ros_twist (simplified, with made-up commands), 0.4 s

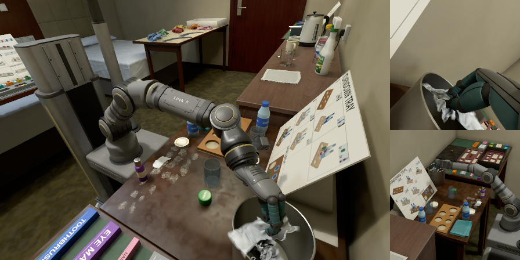R 701 -175 142, 36 -35 -87, 61 -61 50, 0, tips 13 32 105, 21 39 104, 5 40 106. Base. Camera 687 -379 481, -44 69 -58, 86 50 -7

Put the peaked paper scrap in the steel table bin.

twist: {linear: {x: 0.001, y: -0.001, z: -0.006}, angular: {x: 0.00, y: 0.00, z: 0.00}}
gripper: {position: 0.000}
thumb: {thumb_x: 0.000, thumb_y: 0.000, thumb_z: 0.000}
index: {index_x: 0.000, index_y: 0.000, index_z: 0.000}
middle: {middle_x: 0.000, middle_y: 0.000, middle_z: 0.000}
cmd_vel: {linear: {x: 0.000, y: 0.000}, angular: {z: 0.000}}
